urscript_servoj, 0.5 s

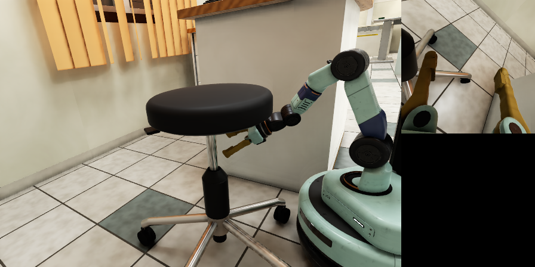R joints 52 11 134 -42 -32 10, 364 -263 345, 78 -43 -46, -36 -90 24, 100. Torso joints 24. Camera 565 465 667, -14 -93 -35, -98 18 -9
servoj([0.9148, 0.1850, 2.3372, -0.7295, -0.5654, 0.1804])
rq_move(0)
set_torso([0.024])

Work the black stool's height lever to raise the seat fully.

servoj([1.0289, 0.4929, 2.0621, -1.0054, -0.9886, 0.3794])
